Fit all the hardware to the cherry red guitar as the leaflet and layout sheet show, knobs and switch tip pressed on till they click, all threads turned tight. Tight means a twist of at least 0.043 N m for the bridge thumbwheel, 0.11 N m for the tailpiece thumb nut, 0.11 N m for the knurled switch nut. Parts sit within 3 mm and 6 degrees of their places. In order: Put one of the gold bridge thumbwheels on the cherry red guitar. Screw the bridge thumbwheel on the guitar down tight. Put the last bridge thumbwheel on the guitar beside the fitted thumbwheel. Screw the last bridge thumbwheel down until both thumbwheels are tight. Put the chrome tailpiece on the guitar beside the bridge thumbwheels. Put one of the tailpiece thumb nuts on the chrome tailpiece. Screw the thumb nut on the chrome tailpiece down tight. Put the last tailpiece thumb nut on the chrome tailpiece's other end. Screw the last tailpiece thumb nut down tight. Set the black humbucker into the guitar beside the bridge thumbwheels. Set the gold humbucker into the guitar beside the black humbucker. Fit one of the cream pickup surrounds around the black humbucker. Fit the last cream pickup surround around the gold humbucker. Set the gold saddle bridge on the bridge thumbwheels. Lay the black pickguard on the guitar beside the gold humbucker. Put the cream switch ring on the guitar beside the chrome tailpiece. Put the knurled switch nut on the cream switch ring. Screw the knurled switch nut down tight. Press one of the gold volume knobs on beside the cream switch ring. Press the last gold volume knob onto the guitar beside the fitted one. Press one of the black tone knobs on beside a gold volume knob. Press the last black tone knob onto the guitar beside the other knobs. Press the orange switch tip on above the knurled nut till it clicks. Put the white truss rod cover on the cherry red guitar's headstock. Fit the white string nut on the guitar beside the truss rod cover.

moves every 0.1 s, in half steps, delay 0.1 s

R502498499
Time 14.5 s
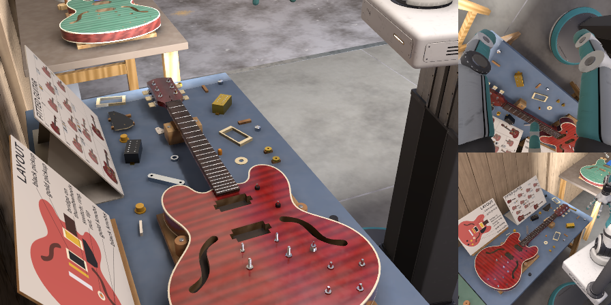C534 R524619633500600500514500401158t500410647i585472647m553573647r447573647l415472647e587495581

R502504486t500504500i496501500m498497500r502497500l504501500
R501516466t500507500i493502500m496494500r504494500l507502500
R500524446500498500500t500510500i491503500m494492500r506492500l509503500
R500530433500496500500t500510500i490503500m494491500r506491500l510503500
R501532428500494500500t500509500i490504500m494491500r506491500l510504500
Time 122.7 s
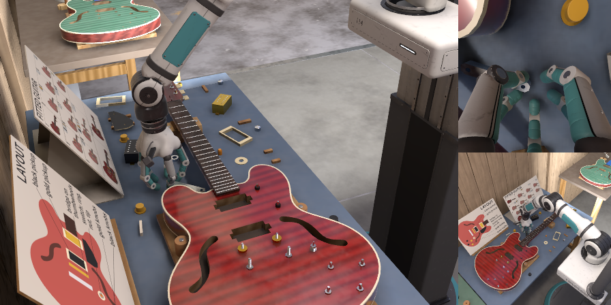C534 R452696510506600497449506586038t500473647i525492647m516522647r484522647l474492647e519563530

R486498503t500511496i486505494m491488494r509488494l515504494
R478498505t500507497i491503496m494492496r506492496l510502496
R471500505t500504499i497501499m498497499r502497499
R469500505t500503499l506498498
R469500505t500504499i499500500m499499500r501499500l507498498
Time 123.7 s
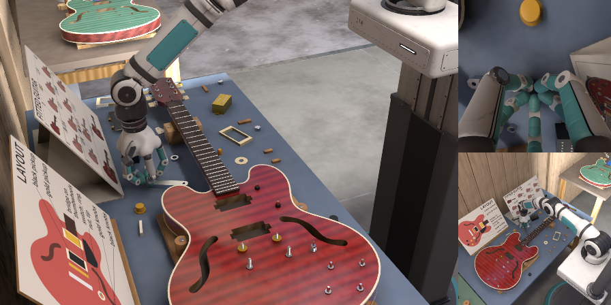C534 R440696510506600497449506586014t500480643i512496640m508511641r493510640l483499642e517574532

R501500502
hold
Rt500503499l505498498
Rt500499500i505499502m503504501r497504502l500496500
R503498501t500490502i515495505m509512504r491512505l490493503
R503496501t500485503i521493506m513517505r487518506l483491504
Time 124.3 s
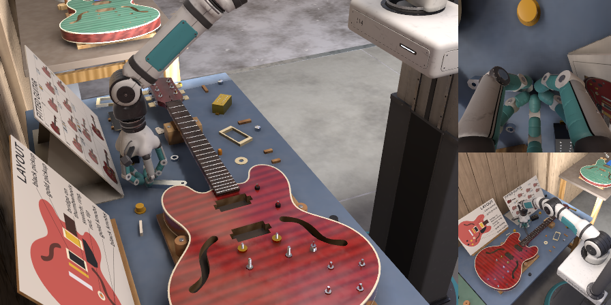C534 R440696511506600497449506586017t500480643i514495641m509512641r492512641l483499642e517575532

R503494501t500485504i518494505m511515505r488515505l483491505
R501482502t500491502l487493503
R504466500500506500500l495497501
R516446496503530501500t500499500r499502500l499499500
R533440490504556504500
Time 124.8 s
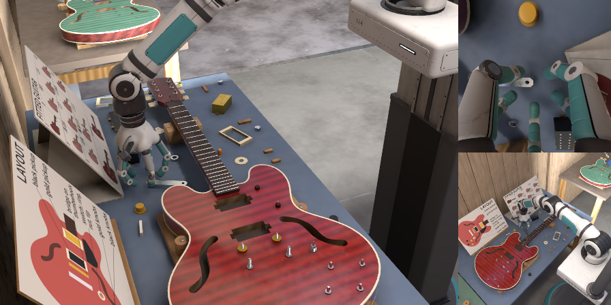C534 R440692510506600497453506588055t500464647i533489647m521528647r479528647l465489647e517571532

R554456482505574506500
R570484478505576506500
R558506482504556503500
R535514489501532502500
R514512497
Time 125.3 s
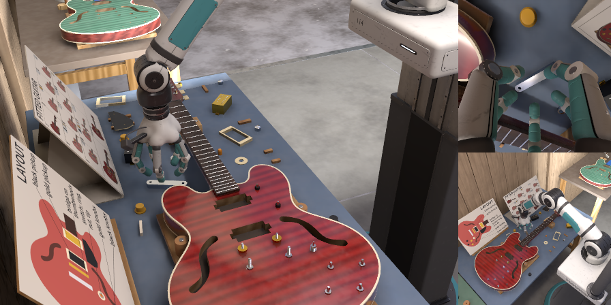C534 R453686506500600499507501600056t500464647i534489647m521528647r479529646l465489647e523551528

hold
R501498502500500500500
hold
R501498502
R501500502
R501506502502498499500
R501514502
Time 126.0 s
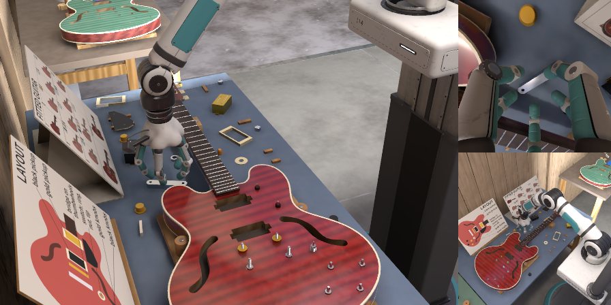C534 R454687506500600499510501599056t500464647i534489647m521528647r479529646l465489647e523551528

R503522501
R503526501
R503526501
R501524502
R502522504
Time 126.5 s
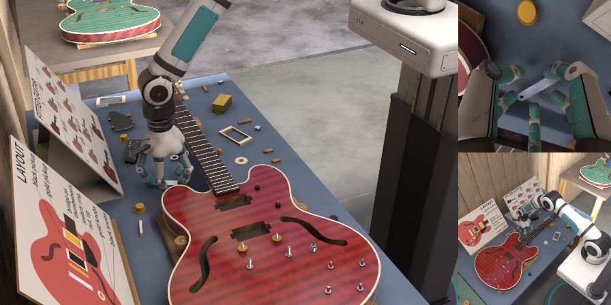C534 R454693506500600500509500600056t500464647i534489647m521528647r479529646l465489647e521556527

R501516502
R501508502
hold
hold
hold
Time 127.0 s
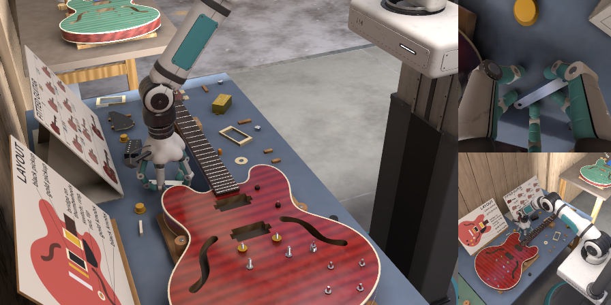C534 R454697506500600500509500600056t500464647i534489647m521528647r479529646l465489647e521560527

Rt500504500i497501500m498497500r502497500l504501500
Rt500506500i495502500m497496500r503496500l505502500
R501500502
Rt500506500i495502500m497496500r503496500l505502500
Rt500506500i495502500m497496500r503496500l505501500
Rt500506500i495502500m497496500r503496500l505501500
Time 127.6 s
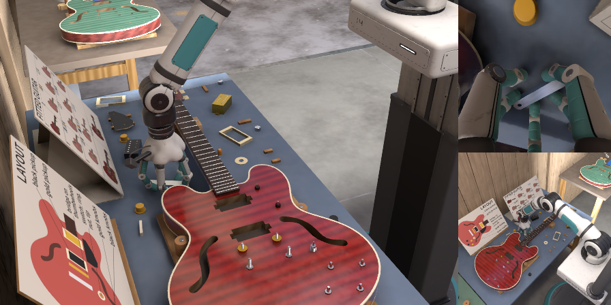C534 R454697506500600500509500600044t500471647i528491647m518524647r482525647l471491647e521560527

Rt500506500i495502500m499499500r503496500l505502500
Rt500506500i495502500r500500499l505502500
R503498501t500506500i494502500r499500500l506502500
Rt500506499i494502499l506503499
Rt500506500i494503499l506503499
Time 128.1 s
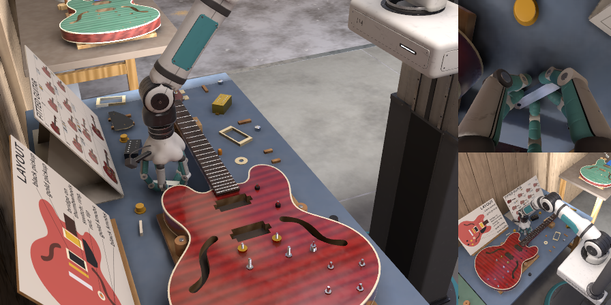C534 R454697506500600500509500600037t500480647i522492647m517524647r483524647l477492647e521560527

Rt500505499i494503499m500499499l506503499
Rt500505500i495503499l505503499
Rt500505500i495503500l505503500
Rt500504500i494503499l505503499
Rt500505500l506503499
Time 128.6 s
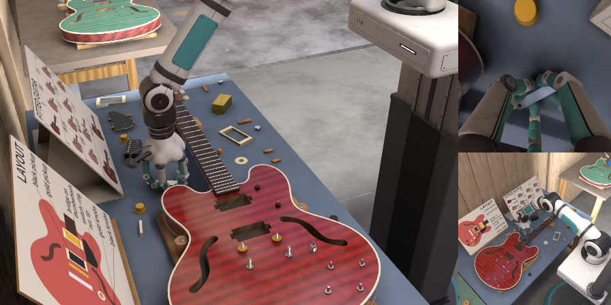C534 R454697506500600500509500600032t500488647i517493647m517525647r483525647l483493647e521560527

Rt500505500i494503499l506503499
Rt500505500i494503499l506503499
Rt500505500i494503499l506504499
Ri493504499l507504499
Ri492504499l508504498
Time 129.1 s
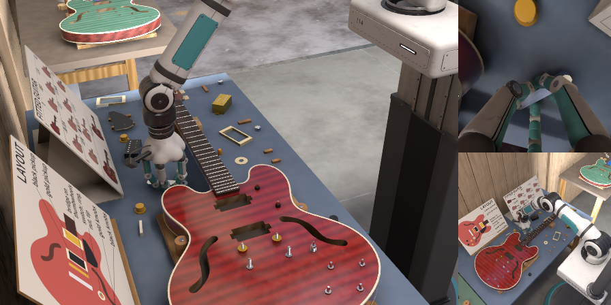C534 R454697506500600500509500600030t500493648i513495648m517526647r483525648l487494648e521560527

Ri490504500l510504500
Rt500505498i490504498m499495499r502495498l510504498
Rt500507496i492504493m497493497r504493497l509504493
Rt500507496l507504492
Rt500506496i493504493l507504493
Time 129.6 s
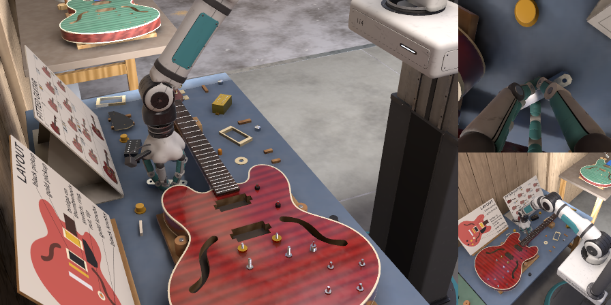C534 R454697505500600500509500600029t500494648i511496650m517526647r483526647l489496650e521559527

Rt500507496i490504493m496492497r504491496l510504493
Rt500510494i485506490m493487494r507486494l515505490
Rt500511493i482506489m492486493r508485493l517506489
hold
Rt500510494m493486494
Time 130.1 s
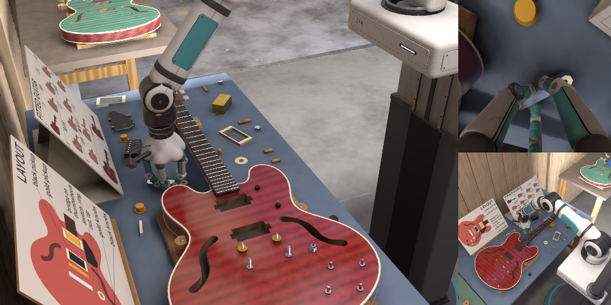C534 R454697506500600500509500600027t500496646i511496648m516526646r484525647l489496648e521560527

hold
hold
Rr507485493
Rm494486494
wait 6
Rm495485494
hold
hold
R501480502r506484493
R503458501
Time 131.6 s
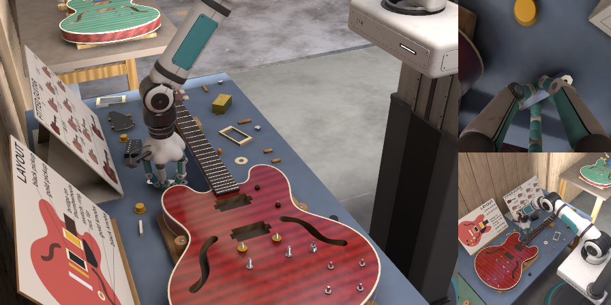C534 R454697506500600500509500600026t500496646i511496648m516525646r485525647l489496648e521560527

R508428489500496500500
R522410473500492500500
R540410446500488500500
R556426425499486498500
R568448408499484498500
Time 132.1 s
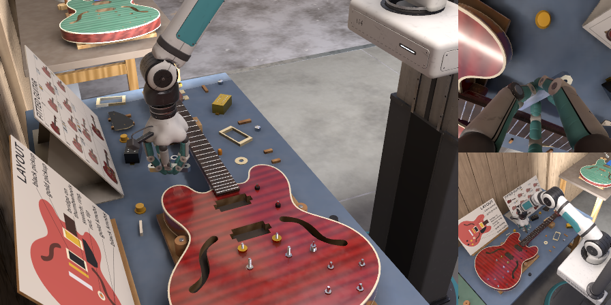C534 R459680500500600500504500600026t500496646i511496648m516525646r484525647l489496648e527544524

R571464401499484498500
R574478398499482498500
R574484398497482499500
R576492399497482499500
R575496400498484501500
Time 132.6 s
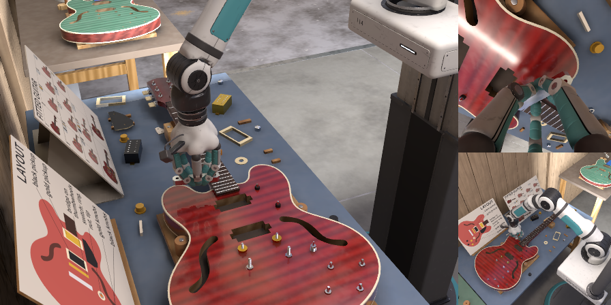C534 R478671473501600499489501599026t500496646i511496648m516525646r484525647l489496648e538535512

R574496398500484500500
R574496398499482498500m495485494
R576500399497482499500
R575502400497484499500
R571502406497486499500
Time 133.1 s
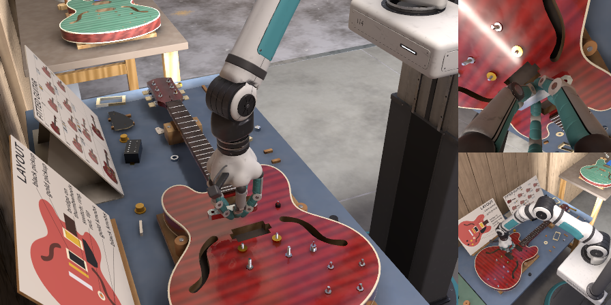C534 R498671446501600499473501596026t500496646i511496648m516525646r484525647l489496648e549535498

R564504414497488499500
R547508438i483506489
R530512462500496500500
R514506484r505484493
R506500495497500499500
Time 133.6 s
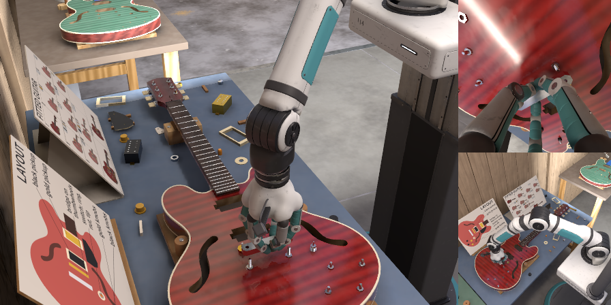C534 R513673426501600499465501594026t500496646i511496648m516525646r485525647l489496648e556540488

Rm496485494
hold
hold
hold
R500500504
R500504504
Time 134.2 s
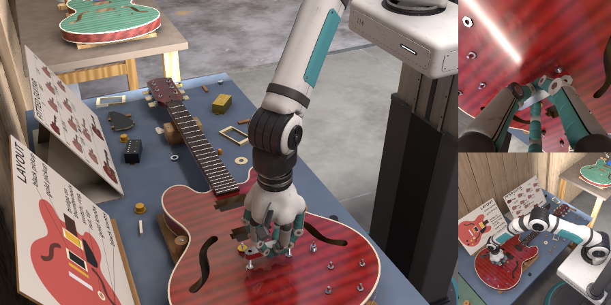C534 R514674425501600498465503593026t500496646i511496648m516525646r484525647l489496648e556541487

R499508503498500501500
R501508502
R501508502
R502508504498500501500
R502508504
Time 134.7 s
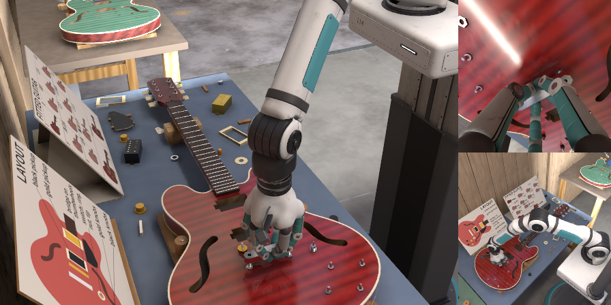C534 R513676425501600497465503593026t500496646i511496648m516525646r484525647l489496648e556542487

R502508504
R501508502
R499508503
R501508502
R502508504
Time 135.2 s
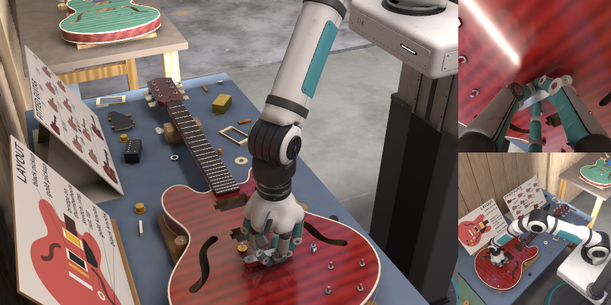C534 R513679425501600497465504593026t500496646i511496648m516525646r484525647l489496648e555544486

R502506504
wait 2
Rt500508495i487505492m496489496r505488495l513505492
Rt500503499i495502498m499496499r501496499l504502498
Rt500499500i501500500m501500500r499500500l499500500
Rm501500500r499500500
Rt500499499m501500499r499500499l500500499
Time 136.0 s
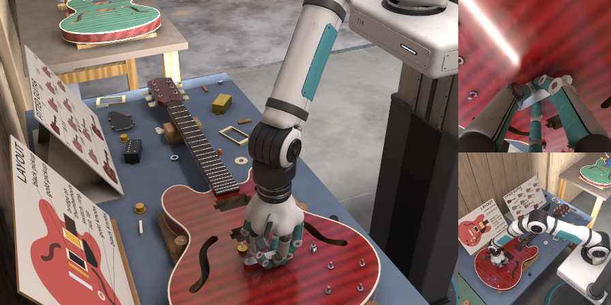C534 R513681425501600496465504593029t500494647i513495649m516526647r484526647l487495649e555545486

Ri500500499m501500499r499500499l500500499
Rt500498500i502500499m502502500r498502500l498500499
Rt500492500i506498499m505505500r495505500l494499499
Rt500486500i510498498m508508500r492508500l491498499
Rt500481500i513497498m508509500r492508500l487497498
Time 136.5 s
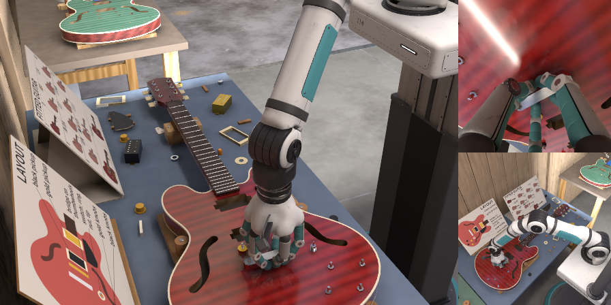C534 R513681425501600496465504593038t500490646i516494648m519529646r481529646l484494647e555545486

Rt500486500i509498499m505505500r495505500l491498499
Rr498501500
R501496502m500499500r500499500
Rm499498500l500500501
R501494502m499497500r501498500
Rm498497500r501498500
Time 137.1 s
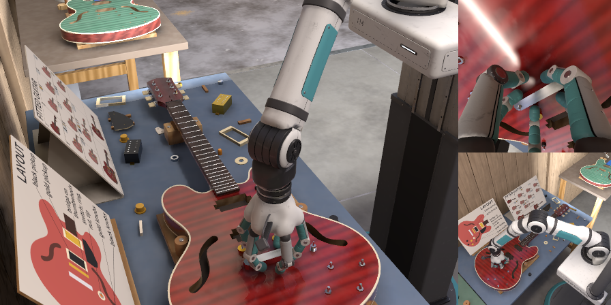C534 R513681425501600496465504593059t500473646i526492646m525535646r475534646l474492646e555545486

R502492504r502498500
R502480513m498498500r502498500
R501468524500498500500m498498500r502497500
R500466558501492502500i499500500m498497500r502497500
R502472593501486502500r502497500
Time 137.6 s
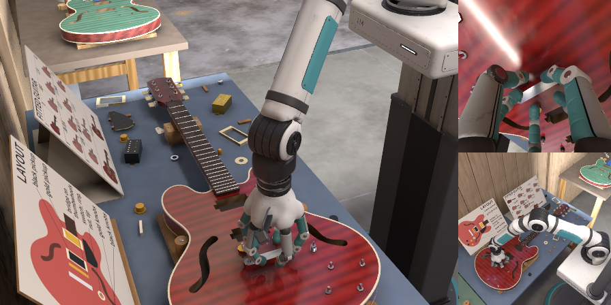C534 R513677427501600496464504593054t500473646i526492646m523532646r477532646l474491647e555541488

R503478617500478500500m498497500
R503484626500470500500r502498500
R503490631501462502500m498497500r502498500
R503494631503456501500r502497500
R503496631503454501500m498497500r502497500
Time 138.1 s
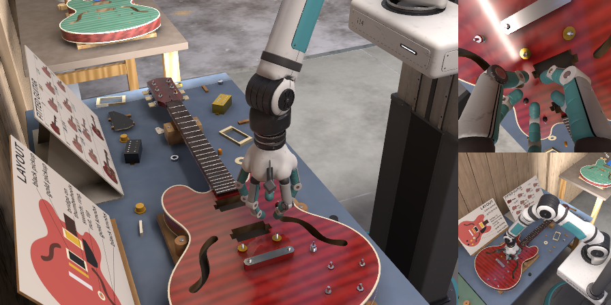C534 R513672457500600496443503582048t500473646i525492646m520528646r480528646l474492647e554526501

R503496631503454501500r502497500
R503496631503454501500m498497500r502497500
R503498631503454501500
R501498631503454501500m498497500r502498500
R503498631501454502500r502498500
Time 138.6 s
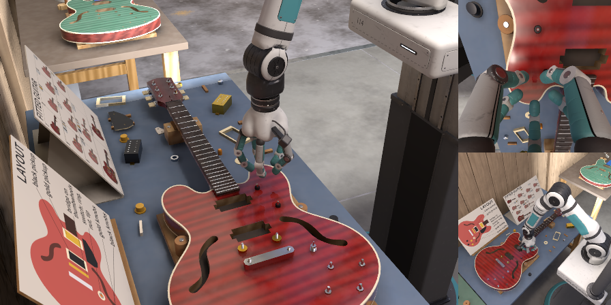C534 R513672491500600498414501552042t500473646i525492646m518524646r483524646l474492647e550517517

R503498631501454502500r501498500
R504498632503452501500
R501500631503452501500
R501502631503454501500
R501504631503454501500
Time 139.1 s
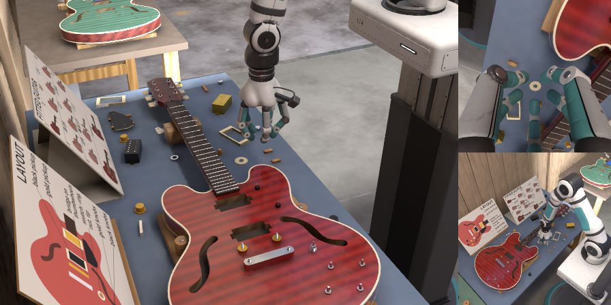C534 R513672526500600498401500511039t500473646i525492646m516522646r484522646l474492647e546513536

R503506631503454501500
R502514629503456501500
R501524627503460501500
R501540614503468501500
R501552591503476501500
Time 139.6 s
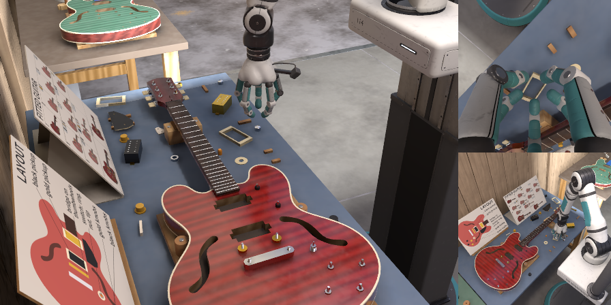C534 R513675560500600499404500471039t500473646i525492646m516522646r484522646l474492647e542515558

R500554554503486501500
R499546521503492501500
R502528504
hold
hold
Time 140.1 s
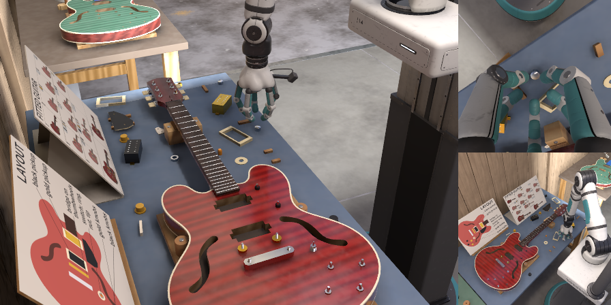C534 R512687573500600500409500459039t500473646i525492646m516522646r484522646l474492647e534525568

hold
R504506498t500501500i499500500r501499500l503501499
R504516498500502500500t500505500i496501500m498497500r503497500l505501499
R504524498
R502528499r502497500l503501500
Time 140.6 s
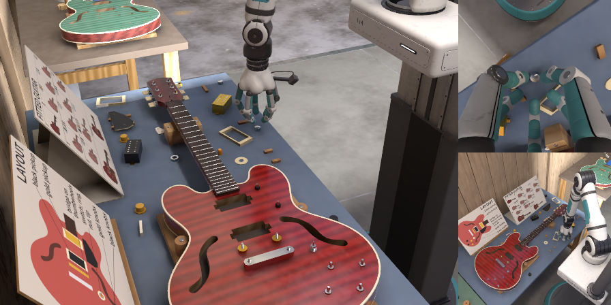C534 R513689572500600500408500460037t500474646i525492646m516522646r485521646l476492647e533526568

R502528499t500501500m500499500r501499500
R503528501t500505498i493503497m496494497r504494497l507503497
R503522501t500501500i499500500m500500501r500499500l501500500
R503516501i499500500m499500500r500499500l501500500
R503508501t500498501i503499502m500501502r499502502l497499502
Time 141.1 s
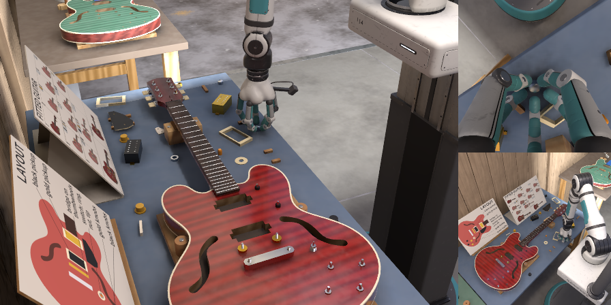C534 R513696572500600500408500460025t500480645i518494645m513517645r488516645l482494645e529533569

hold
hold
R502500499l499500500
Rt500501500i498501500m499498500r501498500l502501500
Rt500505500i495502500m497496500r503495500l505502500
Rm497495500
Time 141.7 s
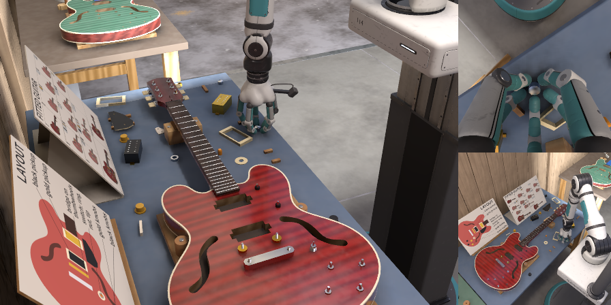C534 R513697572500600500408500460027t500479646i520493647m513518647r487517647l480494647e528534569

Rt500505500i495502500m497495500r503495500l505502500
Rt500505500i495502500m497495500r504495500l506502500
Rt500505500i495502500m497496500
Rt500502498i496501497m497497497r503496497l504501497
R503502501t500505496i491503494m494493494r505493494l508503494
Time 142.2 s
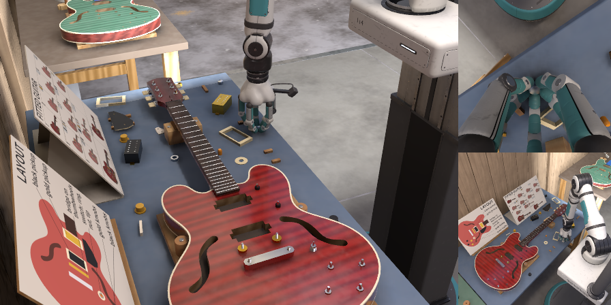C534 R513697572500600500408500460015t500485648i515495648m510513648r491512648l485496648e528534569

Rm494492493r506492493l509503493
Rm495493495r505493495l508503495
hold
Rm496494496
Rl508502496
R503496501
R503480501
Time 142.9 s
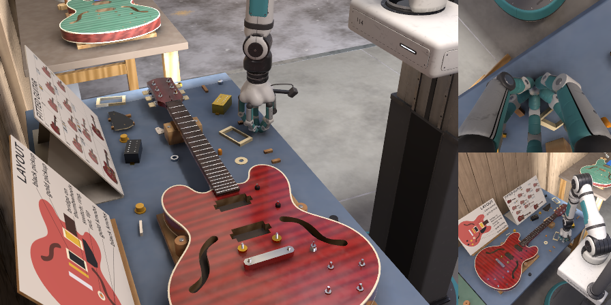C534 R513698572500600500408500460014t500485646i514495646m509512646r491511646l486496646e528534569

R501460497500498500500
R500434487500488500500
R498416470500476500500
R496416439500462500500
R493428411500448500500
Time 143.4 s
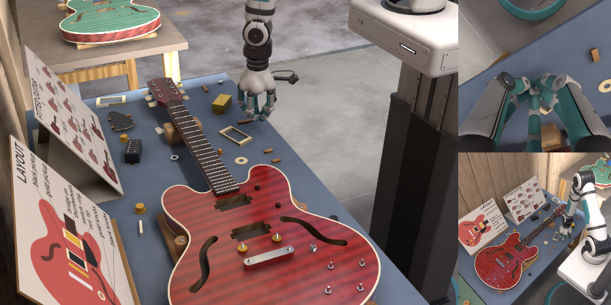C534 R512685569500600500412500452014t500485646i514495646m509512646r491511646l486495646e535523565

R491448390500432500500
R491464381499420498500
R491478379499414498500
R490486378499412498500
R490492378498412501500
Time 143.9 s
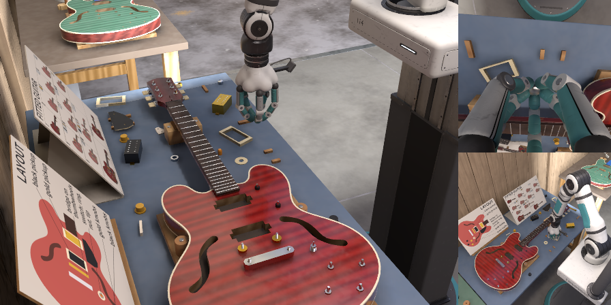C534 R510672541500600501458501409014t500485646i514495646m509512646r491511646l486495646e544513545

R490496378498412501500
R490498378497414499500
R490500378499414498500
R490500378497414499500
R490500378497412499500
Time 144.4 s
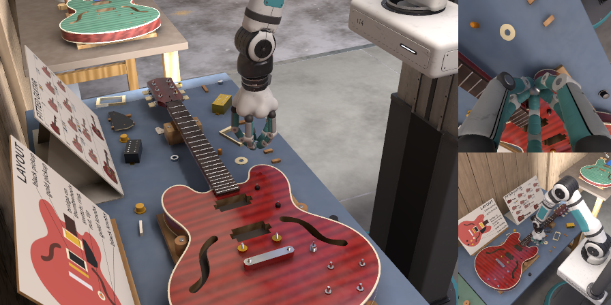C534 R508671508500600501536501407014t500485646i514495646m509512646r491511646l486495646e547516526

R488498378498412501500
R488498378498414501500
R490498378497414499500
R490500378499414498500
R489500380500414500500t500506497i491502495m497494497r504494496l507504496
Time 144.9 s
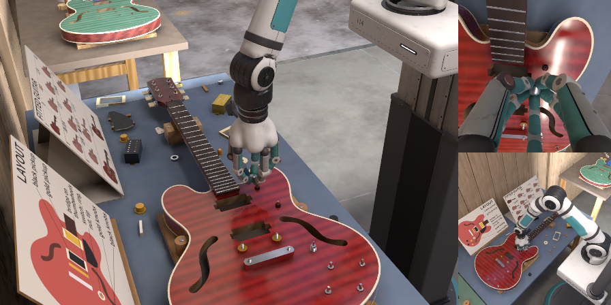C534 R506671474500600501593500462014t500485646i514495646m509512646r491511646l486495646e549523509

R489500380498414501500
R491500379497420499500
R489500380497430499500
R490502386498444501500
R492504401498460501500t500505497m496494496l508502496
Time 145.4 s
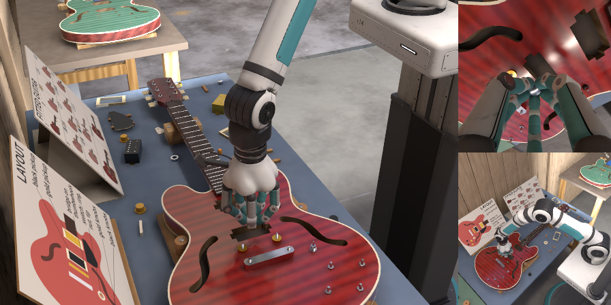C534 R503672441500600501594499535014t500485646i514495646m509512646r491512646l486496646e551536494

R495508428498476501500
R495510455498490501500
R497508481
R500502496497500499500
hold
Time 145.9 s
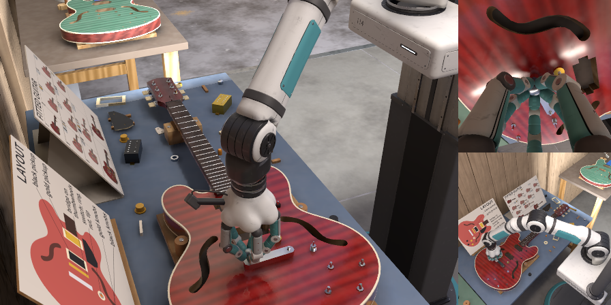C534 R502674423500600501584500554014t500485646i514495646m509512646r491512646l486496646e552549487

R502496504498500501500
hold
hold
hold
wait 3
Ri492503495m495495497l508502496
